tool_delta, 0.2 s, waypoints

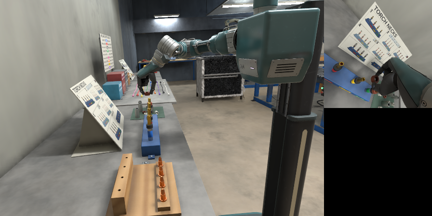R -80 185 891, -2 98 20, -100 -1 -4, 11, tips 15 27 125, 15 62 126, 6 44 68, -10 41 60, -22 41 54. Base. Camera 1180, -2 29 96, 100 5 0

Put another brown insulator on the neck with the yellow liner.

R520494506500500498489t501507499i501494498m500500501r500500500l500500500 B500500500
